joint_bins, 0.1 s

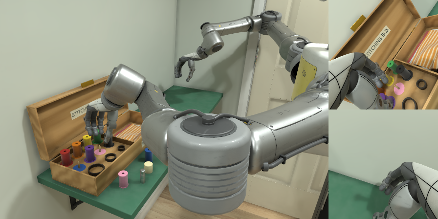R joints 89 94 -86 117 -118 57 -101, 592 -372 167, 18 8 -98, 92 -36 14, 47, tips 13 19 134, 25 82 136, 7 82 136, -12 83 132. L joints 65 71 -65 117 57 -53 40, 681 244 129, 13 5 -99, -87 49 -9, 35, tips 14 -26 134, 25 -77 135, 7 -76 136, -11 -77 131. Torso joints 622. Base. Camera 296 808 498, 29 -87 -39, -95 -32 3

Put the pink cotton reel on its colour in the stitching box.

128 128 128 128 128 128 128 115 128 128 128 128 128 128 128 128 128 128 128 128 127 133 128 130 136 136 112 89 128 128 128 128 128 128 128 128 128 128 128 128 128 128 128 128
